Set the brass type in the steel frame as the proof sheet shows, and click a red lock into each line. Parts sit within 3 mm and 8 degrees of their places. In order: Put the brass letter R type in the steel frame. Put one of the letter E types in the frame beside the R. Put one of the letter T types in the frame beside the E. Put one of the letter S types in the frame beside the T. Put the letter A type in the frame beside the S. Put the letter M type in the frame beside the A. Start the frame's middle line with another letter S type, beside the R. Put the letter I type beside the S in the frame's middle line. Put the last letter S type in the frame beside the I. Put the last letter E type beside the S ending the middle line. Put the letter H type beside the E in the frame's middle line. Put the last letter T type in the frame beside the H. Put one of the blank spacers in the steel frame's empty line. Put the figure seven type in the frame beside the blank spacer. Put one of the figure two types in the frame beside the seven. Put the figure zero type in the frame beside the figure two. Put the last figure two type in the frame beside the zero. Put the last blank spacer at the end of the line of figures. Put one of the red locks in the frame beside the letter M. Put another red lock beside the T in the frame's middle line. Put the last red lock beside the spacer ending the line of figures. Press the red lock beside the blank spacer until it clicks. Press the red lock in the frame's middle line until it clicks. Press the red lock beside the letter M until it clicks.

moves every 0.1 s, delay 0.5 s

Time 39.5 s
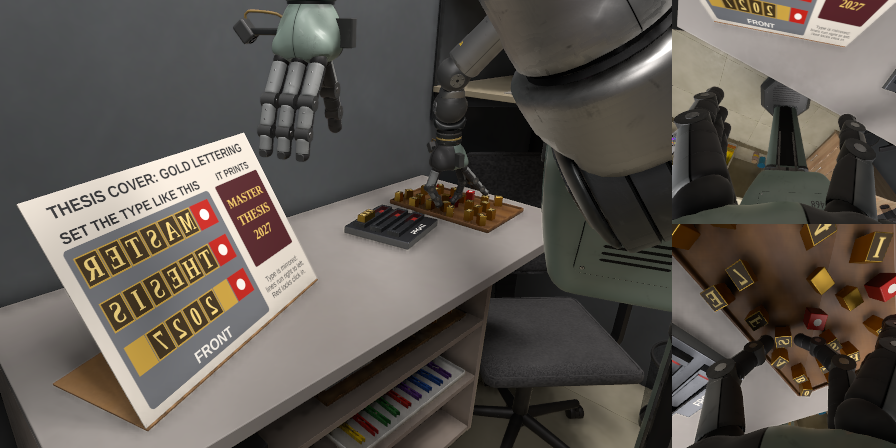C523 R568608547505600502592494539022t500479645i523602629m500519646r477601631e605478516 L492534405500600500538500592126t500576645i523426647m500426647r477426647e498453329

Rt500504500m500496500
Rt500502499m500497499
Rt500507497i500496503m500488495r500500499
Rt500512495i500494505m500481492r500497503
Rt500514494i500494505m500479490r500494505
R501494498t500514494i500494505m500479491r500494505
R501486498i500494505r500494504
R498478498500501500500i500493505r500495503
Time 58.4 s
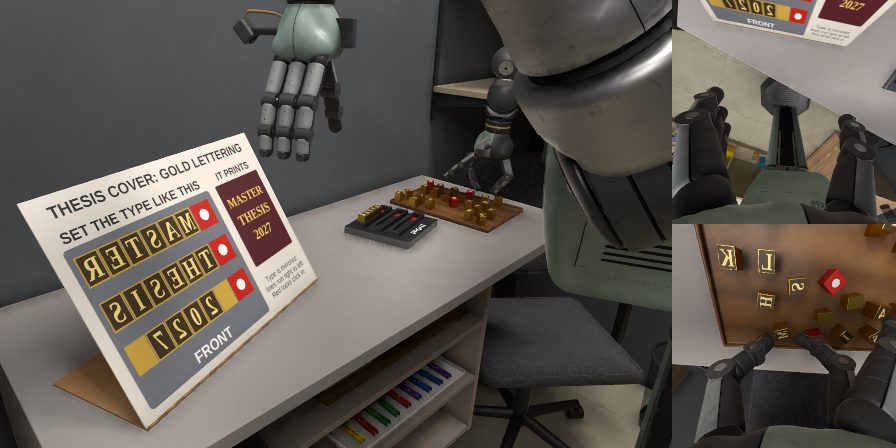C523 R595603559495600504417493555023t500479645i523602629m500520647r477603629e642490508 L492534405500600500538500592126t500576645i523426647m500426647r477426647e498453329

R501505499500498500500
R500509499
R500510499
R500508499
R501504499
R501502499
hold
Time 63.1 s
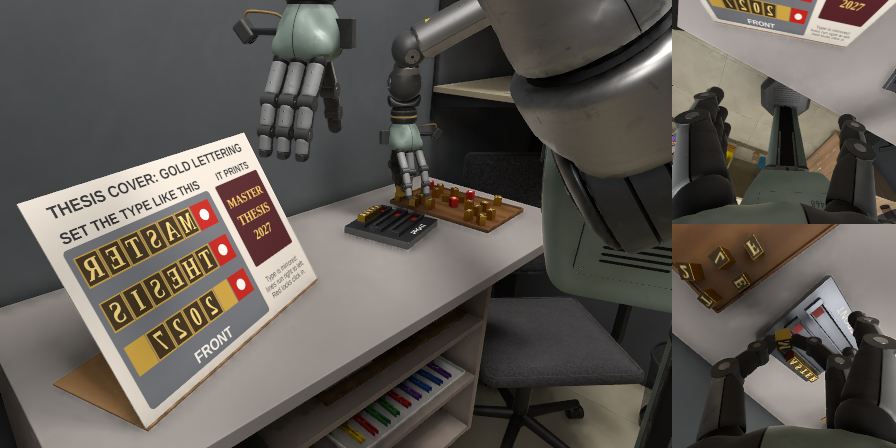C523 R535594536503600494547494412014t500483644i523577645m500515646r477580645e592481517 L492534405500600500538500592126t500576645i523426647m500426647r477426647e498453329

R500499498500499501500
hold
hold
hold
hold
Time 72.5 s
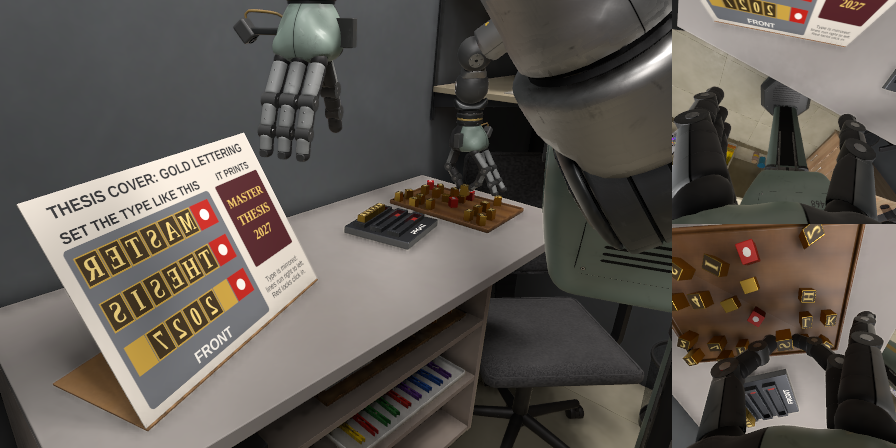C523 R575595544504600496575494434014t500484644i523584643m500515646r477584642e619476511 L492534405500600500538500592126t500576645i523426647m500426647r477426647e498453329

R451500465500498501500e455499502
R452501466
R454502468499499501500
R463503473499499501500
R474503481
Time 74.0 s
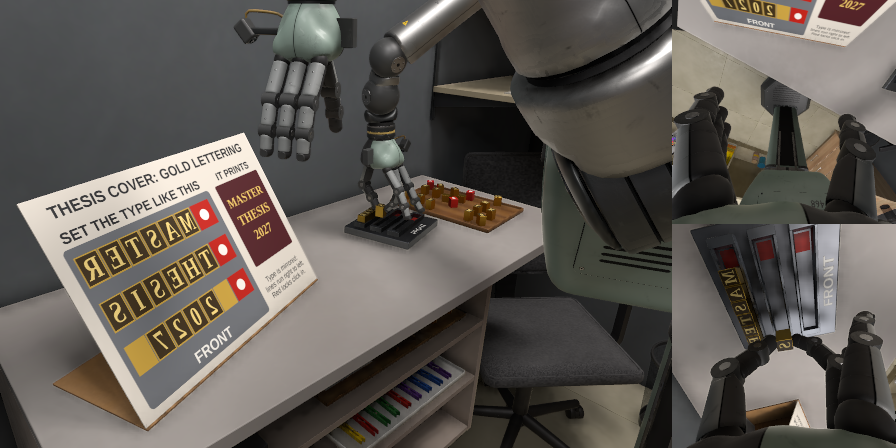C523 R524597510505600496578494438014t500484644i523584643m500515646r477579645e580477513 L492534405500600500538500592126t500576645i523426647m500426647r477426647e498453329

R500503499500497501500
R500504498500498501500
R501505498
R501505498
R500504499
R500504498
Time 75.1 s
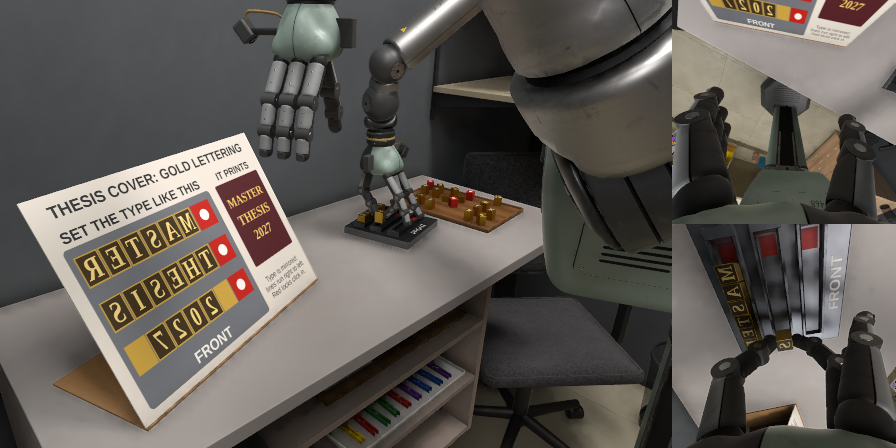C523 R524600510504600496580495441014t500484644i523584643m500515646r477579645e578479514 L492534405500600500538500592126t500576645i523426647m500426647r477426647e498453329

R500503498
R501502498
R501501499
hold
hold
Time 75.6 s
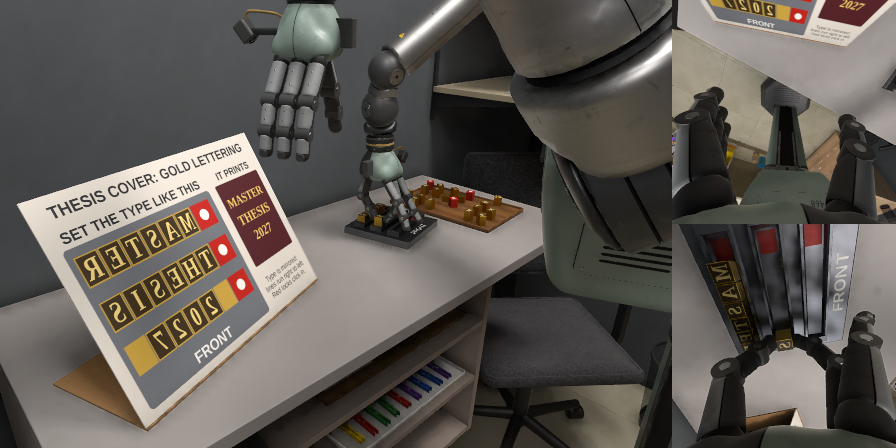C523 R524603510504600496580495441014t500484644i523584643m500515646r477579645e577480514 L492534405500600500538500592126t500576645i523426647m500426647r477426647e498453329

hold
Rt500511496i500504498m500484494r500499500
Rt500504499i500501499m500494498
Rt500499500i500499500m500501500r500501500
Ri500499501r500501500
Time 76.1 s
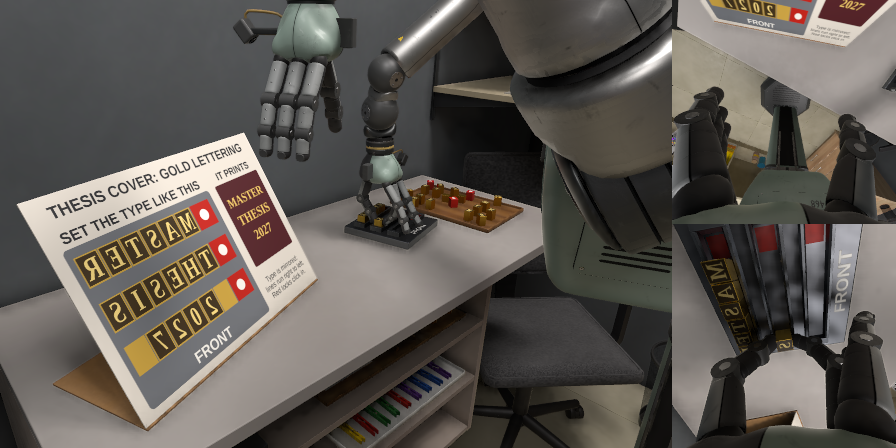C523 R524604510504600496580495441013t500484644i523584643m500515646r477579645e577481515 L492534405500600500538500592126t500576645i523426647m500426647r477426647e498453329

Rt500499500i500497502
Rt500499500m500500499
Rt500497500i500503499m500502500r500504498
Rt500497500i500505497
Rm500502500
Rt500497500m500501500
R500498499
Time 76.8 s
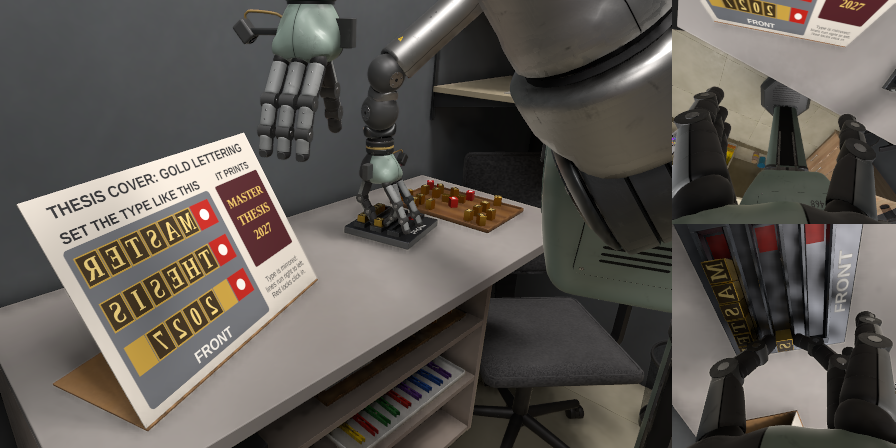C523 R524605510504600496580495441017t500482645i523584643m500517646r477580645e577481515 L492534405500600500538500592126t500576645i523426647m500426647r477426647e498453329

R500492499
R500487499t500498500
R504485502500501500500t500499500i500504497r500505497
R509486507500502500500t500501500i500509493r500511493
R518489520500506500500t500501500i500508494r500515490
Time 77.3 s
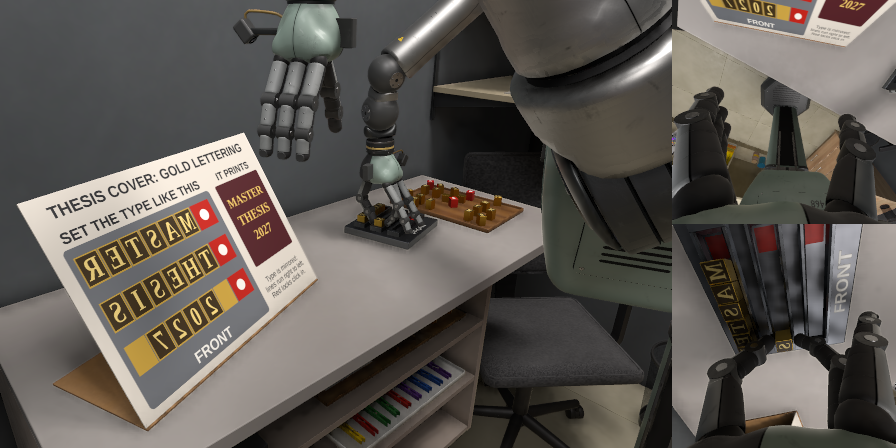C523 R524605510504600496580495441022t500480645i523587641m500519646r477583643e577481515 L492534405500600500538500592126t500576645i523426647m500426647r477426647e498453329

R529493532501510499500
R536496541501512499500i500512490r500509493
R539498544500513500500i500511491m500501500r500505495
R540499545500513500500
R540499545501513499500i500506495r500503497
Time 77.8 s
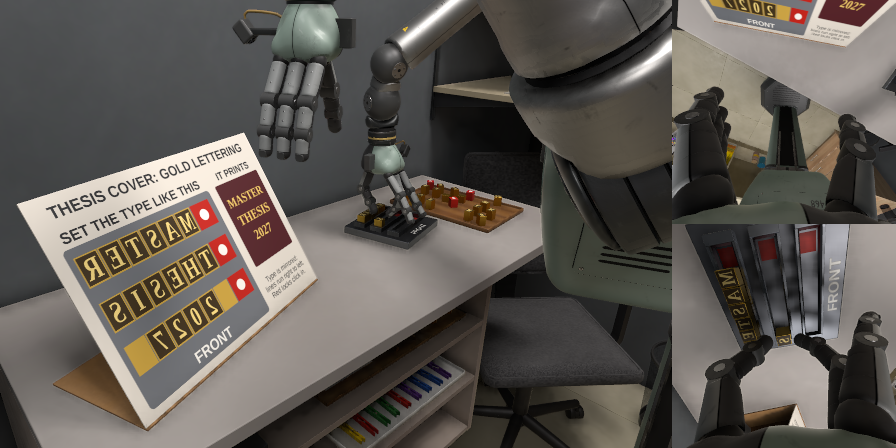C523 R526598512503600496579495439023t500478645i523589640m500519646r477590639e584478515 L492534405500600500538500592126t500576645i523426647m500426647r477426647e498453329

R539498545501514499500i500505495
R539498544501514499500r500504496
R540500545501513499500r500504496
R540502545501513499500
R539504543501513500500
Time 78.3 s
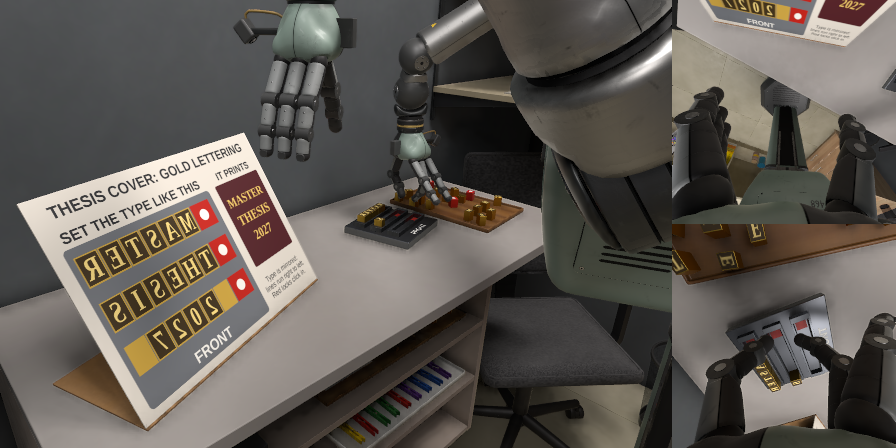C523 R546598536503600495563494422023t500479645i523598633m500520646r477599633e604483518 L492534405500600500538500592126t500576645i523426647m500426647r477426647e498453329

R537506540501512500500
R529508532501510499500i500504496
R521508523501507499500
R512505512501504500500
R506501505
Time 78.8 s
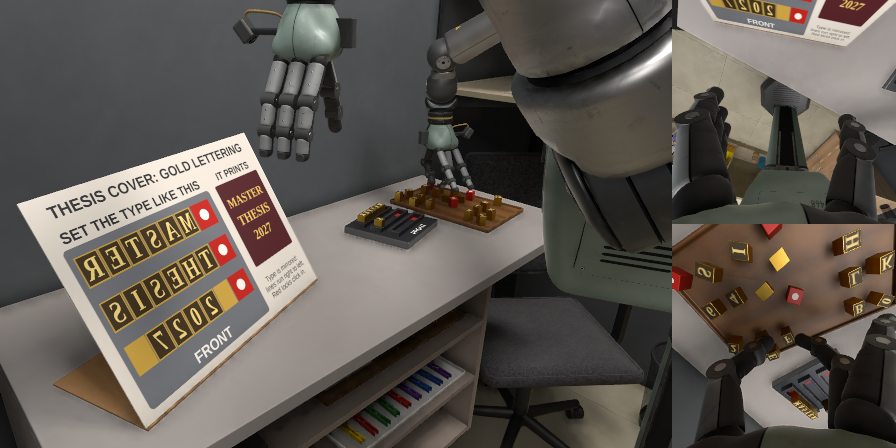C523 R567598560502600494541494409024t500479645i523598633m500520646r477599632e613487519 L492534405500600500538500592126t500576645i523426647m500426647r477426647e498453329

R502499500i500504496
hold
R501499498500500500500
hold
Ri500504496
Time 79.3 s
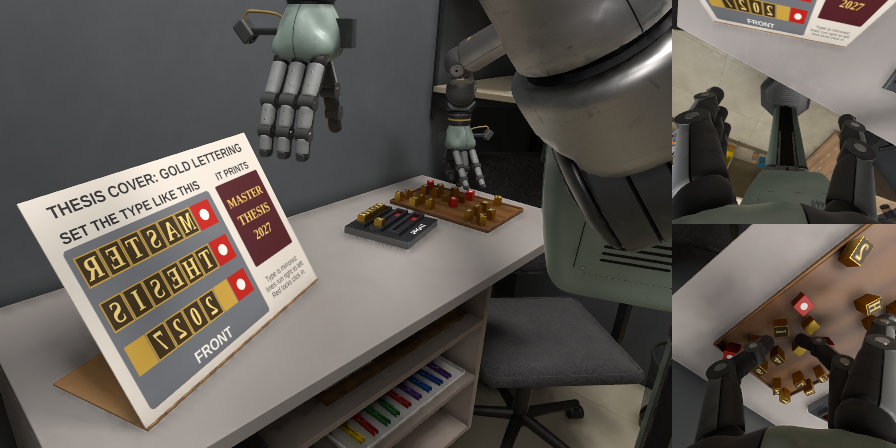C523 R579602574501600494528494404024t500479645i523598633m500520646r477599632e613492521 L492534405500600500538500592126t500576645i523426647m500426647r477426647e498453329

hold
hold
hold
Ri500504496
R500499498
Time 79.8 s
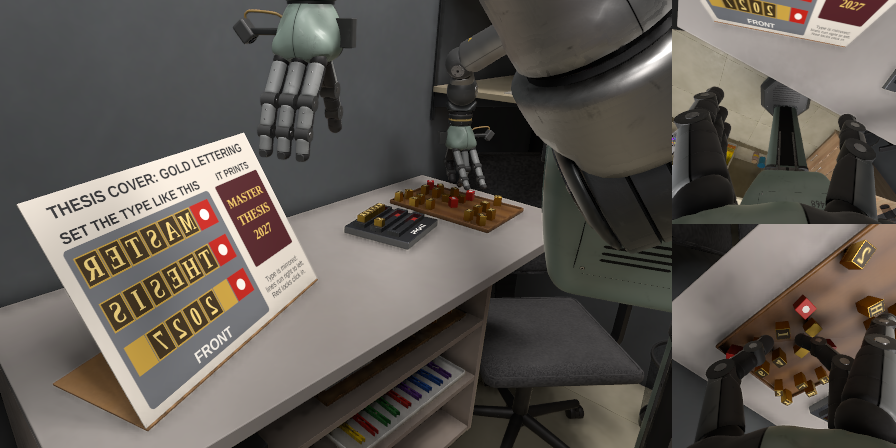C523 R579603574501600495528494404024t500479645i523597634m500520646r477599632e613493521 L492534405500600500538500592126t500576645i523426647m500426647r477426647e498453329

hold
R500498498
hold
Ri500504497
R501499498
R501502498
R501505499i500504496
R501508499
R501509498i500504497
R501507498
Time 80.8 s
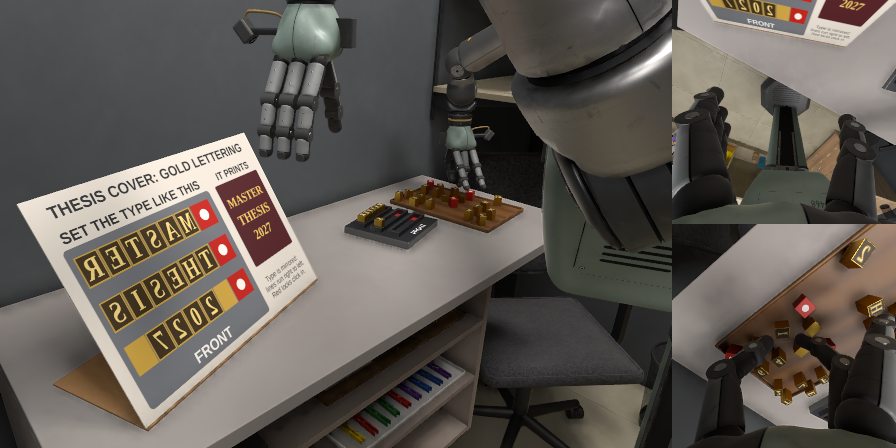C523 R579602574501600495528494404024t500479645i523598633m500520646r477599632e613492521 L492534405500600500538500592126t500576645i523426647m500426647r477426647e498453329

R501504499
Ri500501499
hold
R500499498
hold
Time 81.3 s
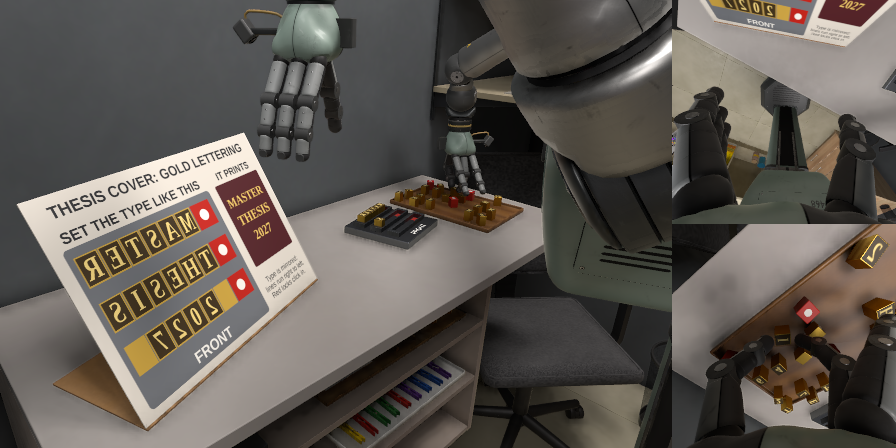C523 R579607574501600494528494404024t500479645i523601630m500520646r477599632e613495522 L492534405500600500538500592126t500576645i523426647m500426647r477426647e498453329

R501499498t500501500m500499500r500504497
Rt500504500m500496500
hold
Rt500504500m500496500
Rt500504500m500496500
Rt500501500m500499500
Rt500505498i500498502m500491497r500498502
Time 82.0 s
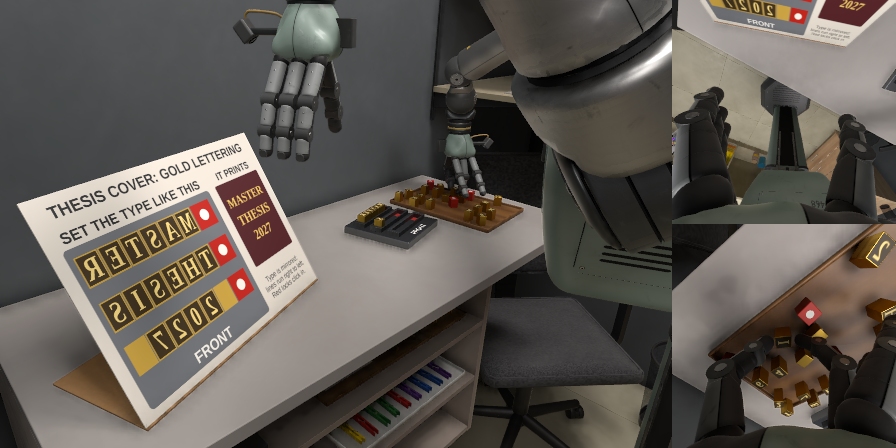C523 R579608574501600495528494404023t500479645i523602629m500520646r477600631e613496522 L492534405500600500538500592126t500576645i523426647m500426647r477426647e498453329

Rt500510496i500494505m500483493r500495504
R501497499t500514494m500478490r500494505
R501490499i500494505r500494505
R500482498t500515494i500494505r500494505
R497476494500499500500i500494505m500479491r500494505
R493473490500497500500i500493505r500493505
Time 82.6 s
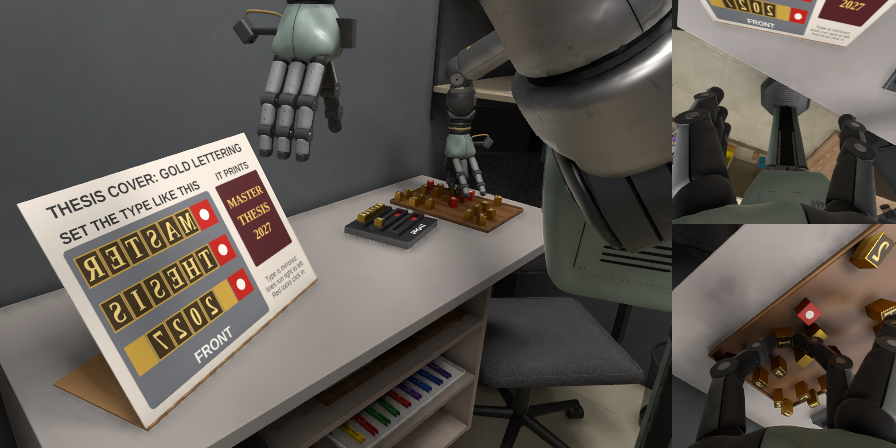C523 R579608574501600495528494404015t500483645i523601631m500515646r477601631e613496522 L492534405500600500538500592126t500576645i523426647m500426647r477426647e498453329

R484476479500493500500
R474481468500489500500e494480493
R467488459500487500500i500498501r500497502
R464494456499486500500i500498501
R463497455499485500500i500497501
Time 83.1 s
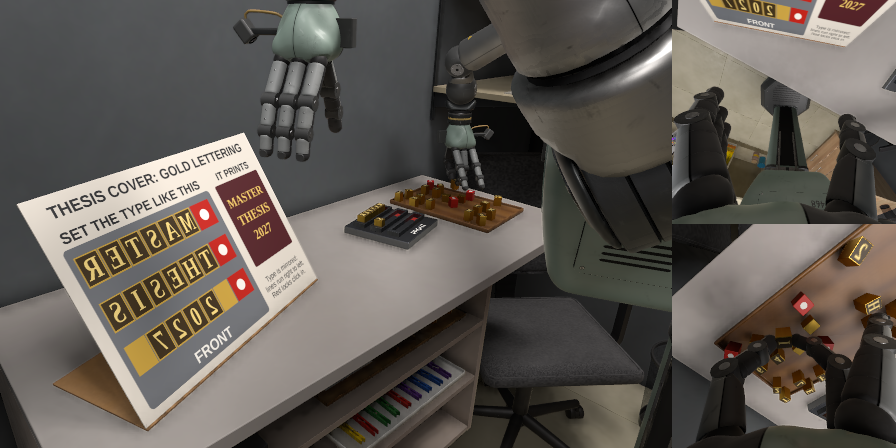C523 R577599572501600495530495405013t500484644i523592638m500515646r477592638e613490520 L492534405500600500538500592126t500576645i523426647m500426647r477426647e498453329

R463498455500485500500i500496502
R463499455500485500500i500496502
R463499455499485500500i500495503
R463500455499485501500
R463500455499485501500
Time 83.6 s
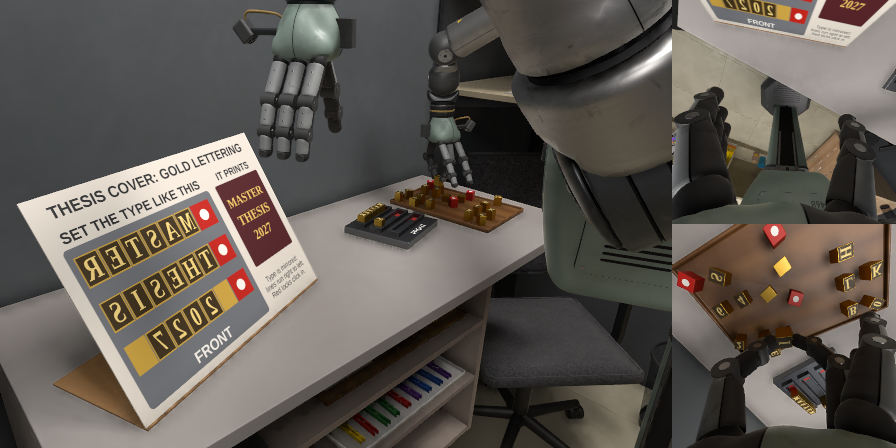C523 R560594552503600495552494415013t500484644i523587641m500515646r477587641e610481517 L492534405500600500538500592126t500576645i523426647m500426647r477426647e498453329

R465501457499486501500
R467502460500487500500
R473503467500489500500
R481503475499492501500
R490502485499496501500
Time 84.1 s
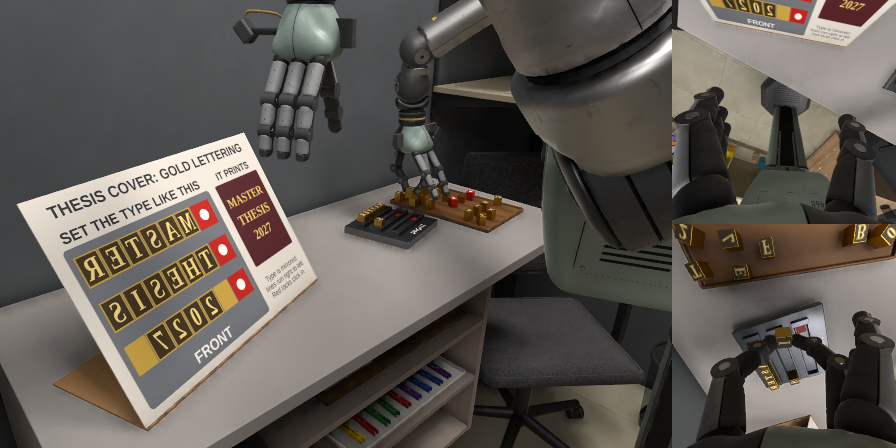C523 R539594528505600496574494433013t500484644i523581644m500515646r477587641e596478516 L492534405500600500538500592126t500576645i523426647m500426647r477426647e498453329

R496500494500498501500
hold
R500499499
hold
hold
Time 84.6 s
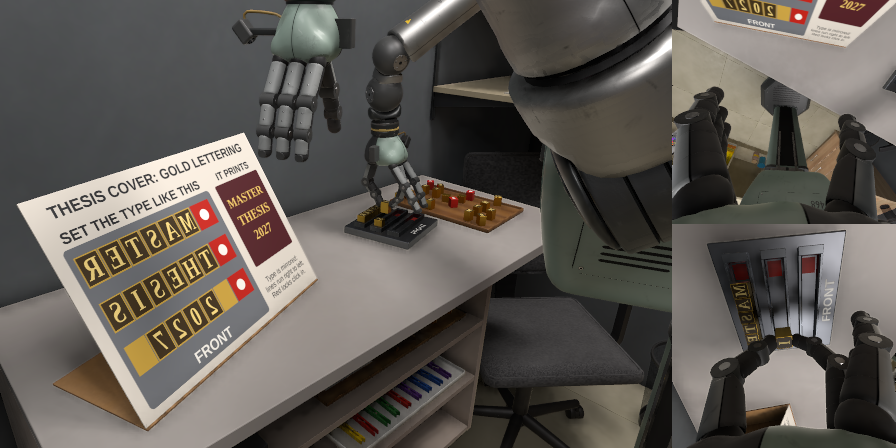C523 R526596513506600497584494447013t500484644i523580645m500515646r477587641e581476513 L492534405500600500538500592126t500576645i523426647m500426647r477426647e498453329

hold
hold
hold
R501501499501501499500
R500503499
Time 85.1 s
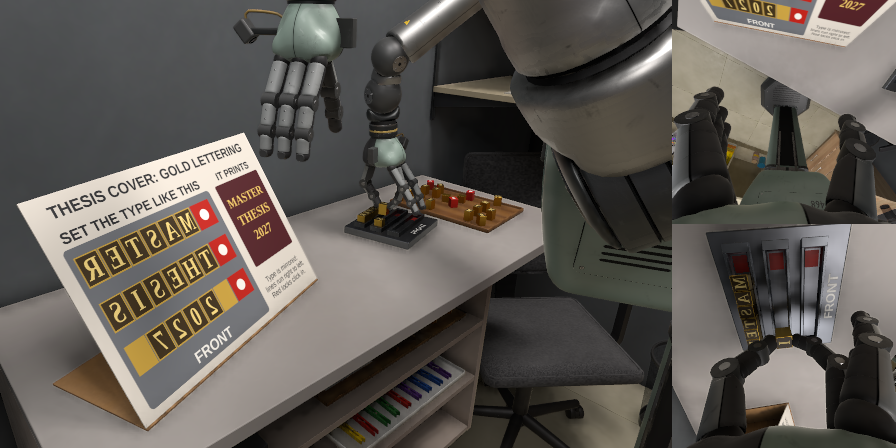C523 R526596513505600497585494447013t500484644i523580645m500515646r477587641e581477513 L492534405500600500538500592126t500576645i523426647m500426647r477426647e498453329

R500504498
R500504498
R501504498
R501504499
R501504499
R501505498
R500505498
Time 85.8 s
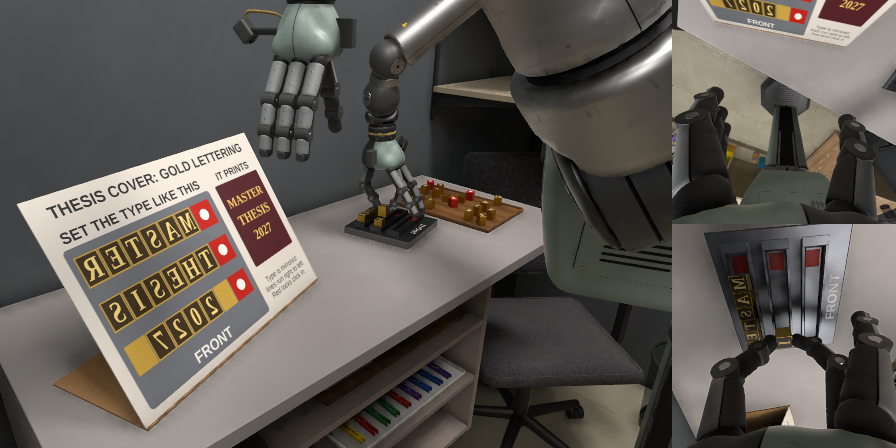C523 R526598513506600498584494446013t500484644i523580645m500515646r477587641e579477513 L492534405500600500538500592126t500576645i523426647m500426647r477426647e498453329

R500504498
R500503498501500500500
R501503498
R501503498
R500502498
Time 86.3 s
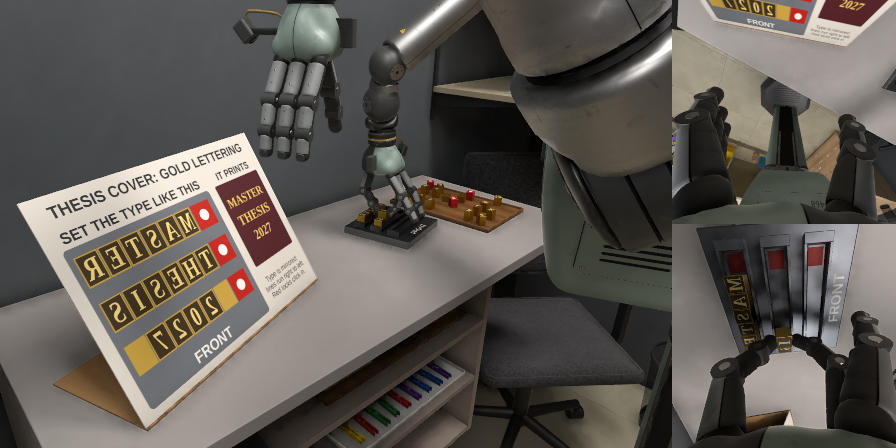C523 R526601512506600498584494446013t500484644i523580645m500515646r477587641e578479514 L492534405500600500538500592126t500576645i523426647m500426647r477426647e498453329

hold
hold
hold
R501499498t500507498m500489496
Rt500499500m500499500
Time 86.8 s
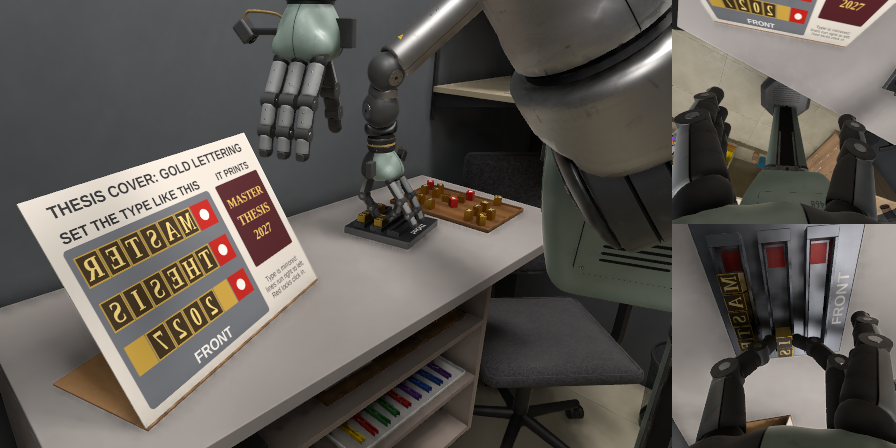C523 R525604512506600498584494446013t500484644i523580645m500515646r477587641e576480514 L492534405500600500538500592126t500576645i523426647m500426647r477426647e498453329

Rm500501500
hold
Rt500500499m500501500
Rt500499500
Rt500498500m500502500
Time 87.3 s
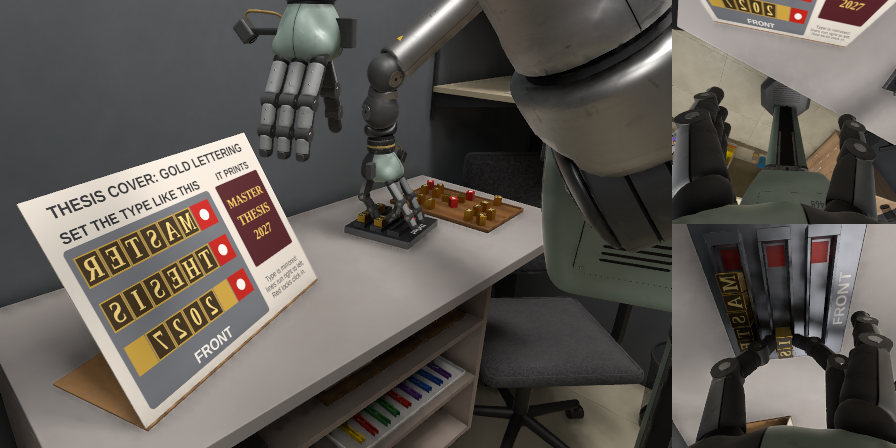C523 R525604512506600498584494446014t500483645i523580645m500515646r477587641e576480514 L492534405500600500538500592126t500576645i523426647m500426647r477426647e498453329

Rt500498500
hold
Ri500506496r500504497
R500496499t500499500i500512493m500501500r500508494
R500490499i500514492r500512491
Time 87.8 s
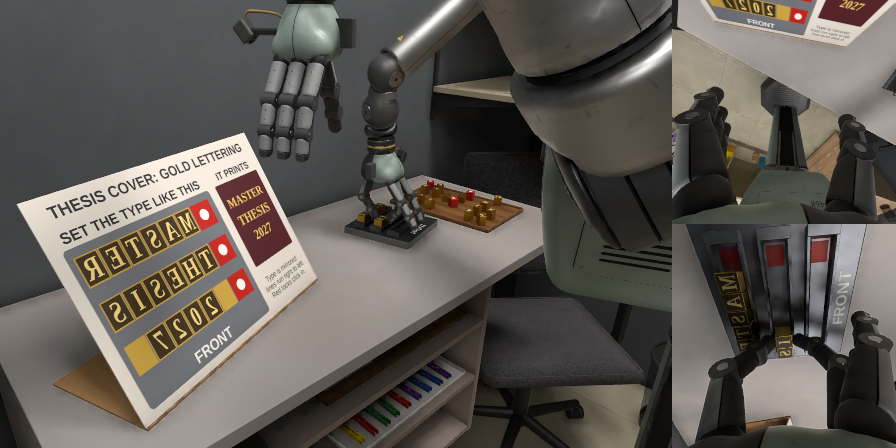C523 R525604512506600498584494446021t500480645i523580645m500519647r477587641e576480514 L492534405500600500538500592126t500576645i523426647m500426647r477426647e498453329

R501485500500502500500t500499500i500513491
R503485501500505500500i500508493r500508493
R505488506500512500500r500505496
R509492513500522500500r500504497
R512495518500530500500
R515497520500535500500
R515498521501537500500
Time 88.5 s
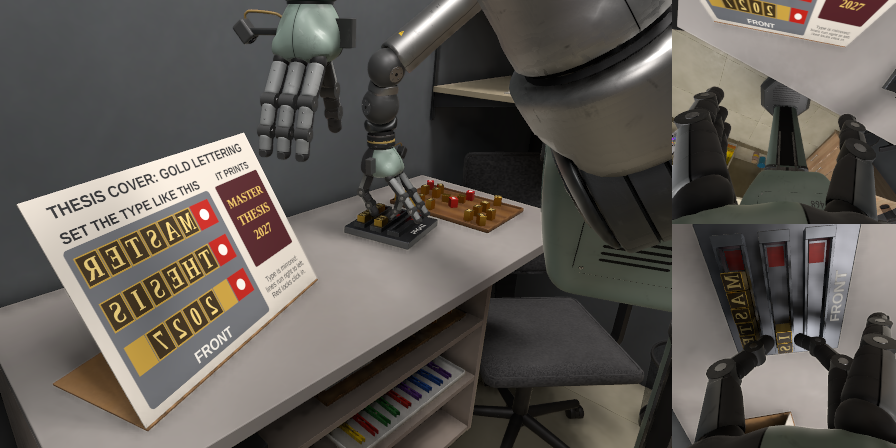C523 R525600512506600498583494445023t500479645i523595636m500520647r477598633e579478514 L492534405500600500538500592126t500576645i523426647m500426647r477426647e498453329

R515499521501538500500r500501499
R516499521500538500500
R516499522500538500500
R515499522501538500500
R515499521501537499500
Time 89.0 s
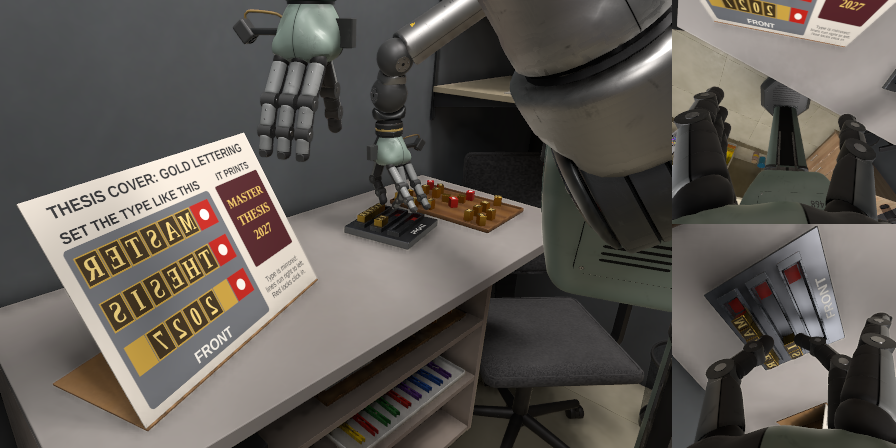C523 R531597521504600495546494412023t500479645i523595636m500520647r477602630e591482518 L492534405500600500538500592126t500576645i523426647m500426647r477426647e498453329

R515498520501537499500
R516499520501538500500
R516499521501538500500
R516499521501537500500
R515498521501538500500
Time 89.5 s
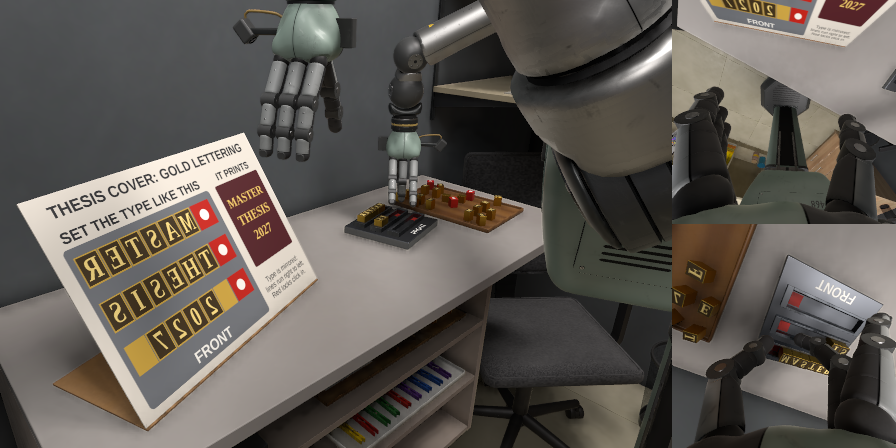C523 R539597533500600494477494403023t500479645i523595636m500520647r477601630e604490521 L492534405500600500538500592126t500576645i523426647m500426647r477426647e498453329

R515499520501538500500
R515499520501538500500e510509500
R515499520501537500500e505498498
R515498520501537500500
R516498520501538500500e504501499
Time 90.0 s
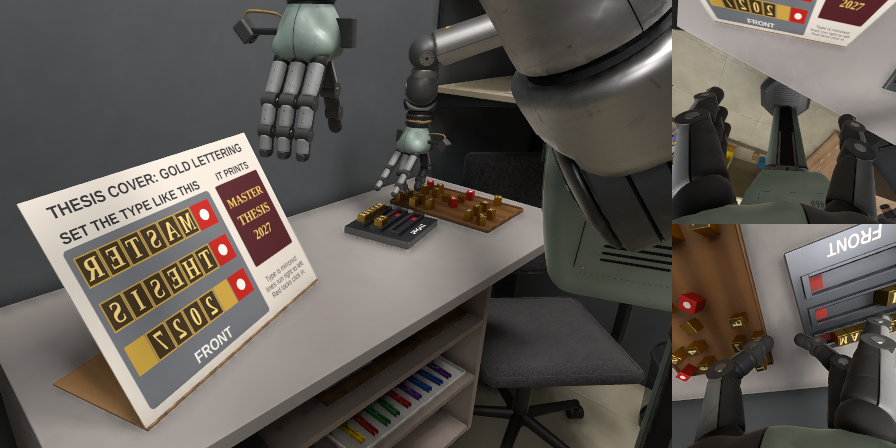C523 R547597545495600496419494442023t500479645i523595636m500520647r477601630e615499522 L492534405500600500538500592126t500576645i523426647m500426647r477426647e498453329

R516498520500538500500e502498499
R516498521501538500500e501501500
R515499521501538499500e500504501
R515499520501537500500e496499501
R515499520501538500500e496500501
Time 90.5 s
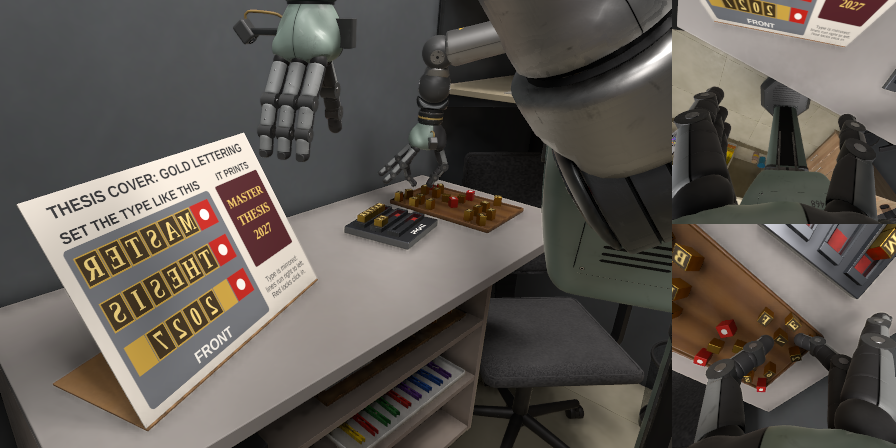C523 R554597557493600500401493509023t500479645i523595636m500520647r477601630e620502522 L492534405500600500538500592126t500576645i523426647m500426647r477426647e498454329

R515500520501537500500e497505502
R515503519501537500500e492503503
R515506519501535500500e491503503
R513508517501531500500
R509508512501524500500
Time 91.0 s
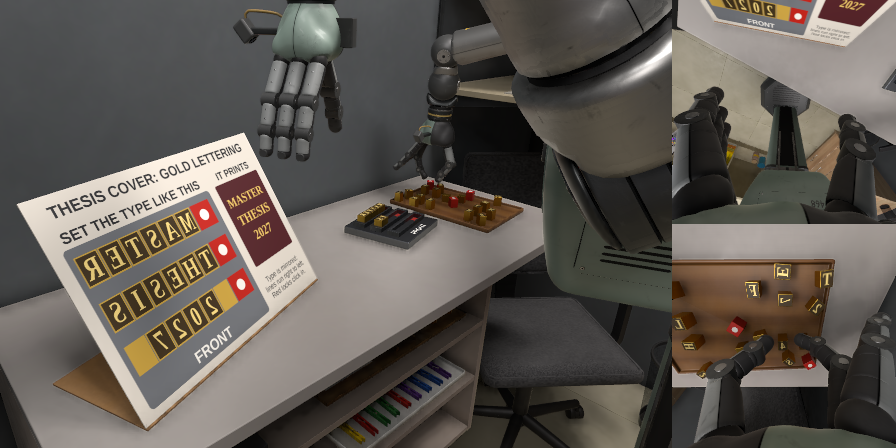C523 R563597569495600504431494572023t500479645i523595636m500520647r477601630e620501522 L492534405500600500538500592126t500576645i523426647m500426647r477426647e498454329

R507507507501516500500
R504503503501507500500
R502501500500503500500
hold
hold
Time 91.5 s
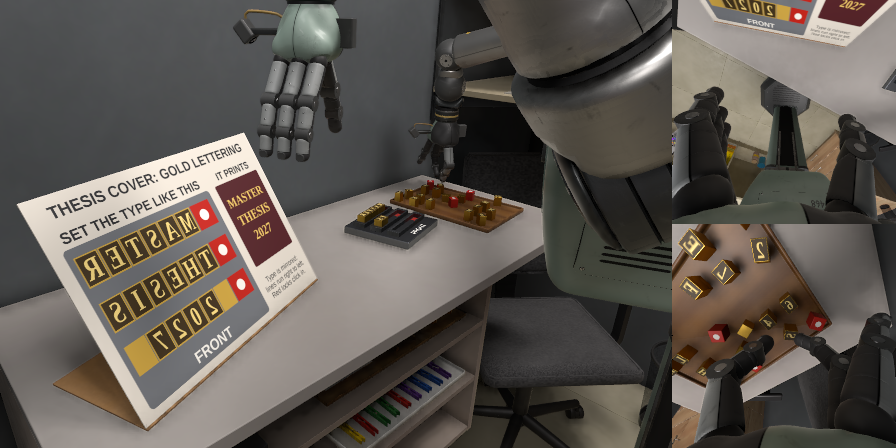C523 R570601580499600506488494599023t500479645i523595636m500520647r477601630e617505523 L492534405500600500538500592126t500576645i523426647m500426647r477426647e498454329

hold
R501498498
hold
hold
R501501498500499500500
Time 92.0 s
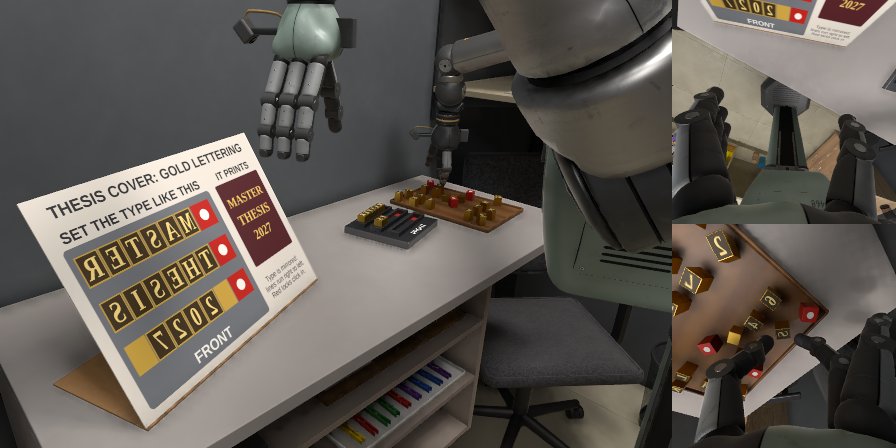C523 R571603582499600506499494600023t500479645i523595636m500520647r477601630e616506524 L492534405500600500538500592126t500576645i523426647m500426647r477426647e498454329

R501504498501498500500
R501508498
R501509498500499500500
R501507498
R501504499
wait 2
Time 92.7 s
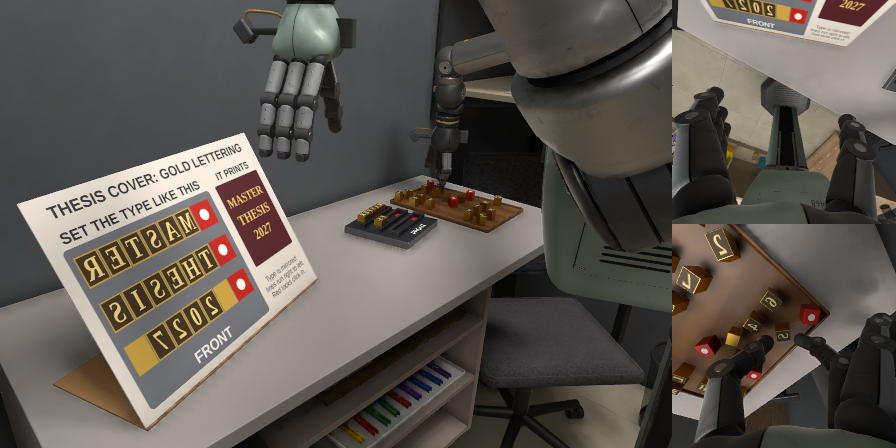C523 R571605582499600507497493600023t500479645i523595636m500520647r477601630e616507524 L492534405500600500538500592126t500576645i523426647m500426647r477426647e498454329

R501498498
hold
Rt500501500i500508493m500498500
Rt500504500m500495500
hold
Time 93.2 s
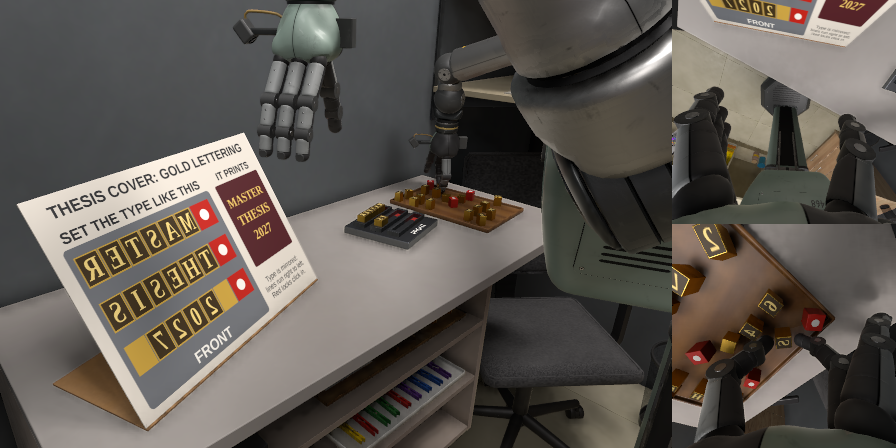C523 R571608582499600506497494600023t500479645i523595636m500520647r477601630e615507524 L492534405500600500538500592126t500576645i523426647m500426647r477426647e498454329

Rt500504500m500495500
Rt500499500m500499499
Rt500504498i500503498m500491496r500500499
Rt500510496i500499500m500483493r500497502
Rt500515494i500496503m500478490r500494505
R501497498i500494505m500480491r500494505
R501490498i500494505r500495503
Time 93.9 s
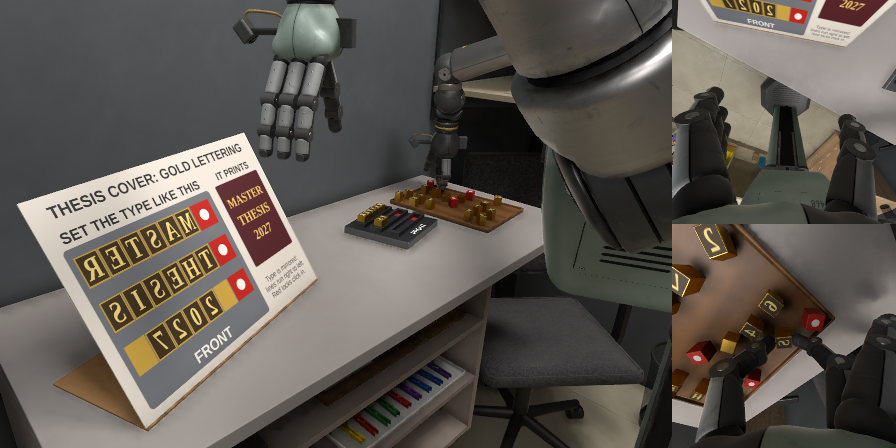C523 R571608582499600506497494600017t500481645i523599632m500516647r477601630e615507524 L492534405500600500538500592126t500576645i523426647m500426647r477426647e498454329

R501482498i500493505r500496503
R500475496500497500500i500494504
R498473494500492500500i500495503r500495503
R495476489500483500500i500494503r500498501
R492482483500474500500
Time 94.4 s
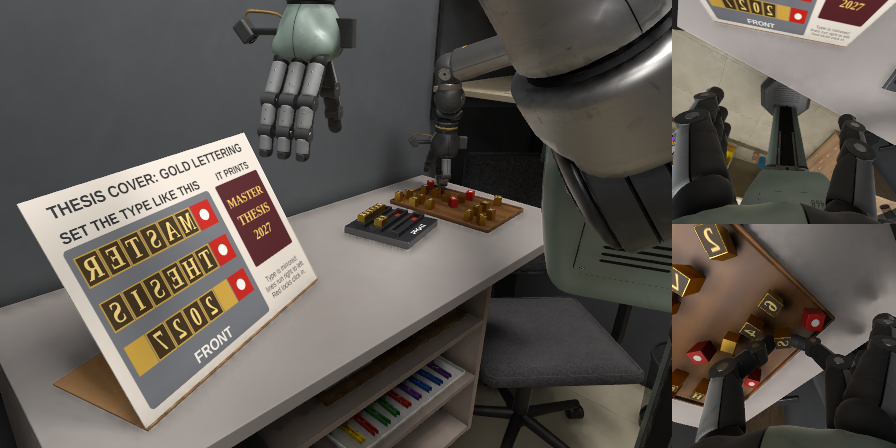C523 R571606582499600506497494600014t500482644i523595636m500514646r477592638e615507524 L492534405500600500538500592126t500576645i523426647m500426647r477426647e498454329

R489489479500467500500i500494503r500498501e503486496
R488493478500464500500i500494503r500496502
R488496478499462500500
R487498478499462500500i500495502r500496502
R488499478500463500500r500496502
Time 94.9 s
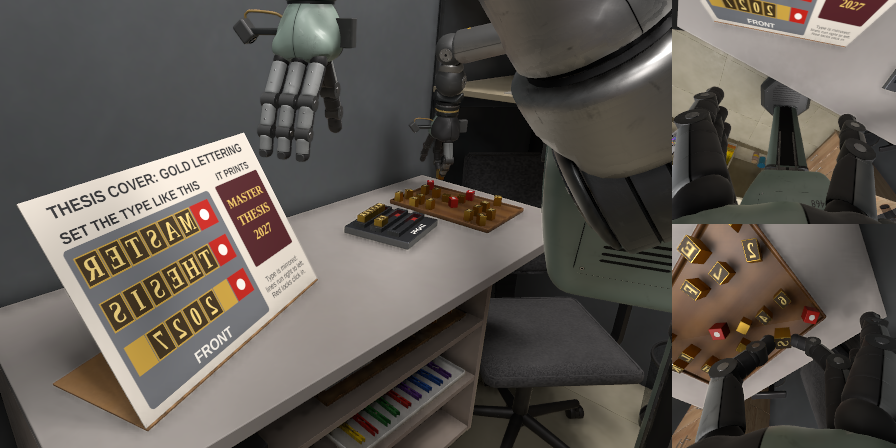C523 R568595578498600506473493596014t500482644i523585642m500514646r477588641e619502522 L492534405500600500538500592126t500576645i523426647m500426647r477426647e498454329

R488498478500463500500
R488498478499462500500e491487498
R487499477499462500500m500481492r500497501
R487498478500463500500
R487498478500462500500
